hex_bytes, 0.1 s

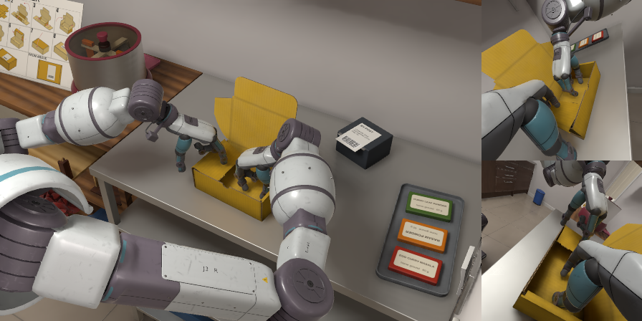R 17 1061 1077, 0 100 0, -81 0 59, 23, tips 21 28 153, 22 88 154, 9 55 93. L -126 1010 1134, 4 100 2, -98 4 -19, 65, tips 21 -1 154, 21 -118 155, 8 -54 92. Base. Camera 1085, -1 66 75, 100 2 0

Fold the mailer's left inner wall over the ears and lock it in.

800800800800800800CC88008008008008008008008008008027FC7FF8007FA80A6F5800800800800800800800800800800800800
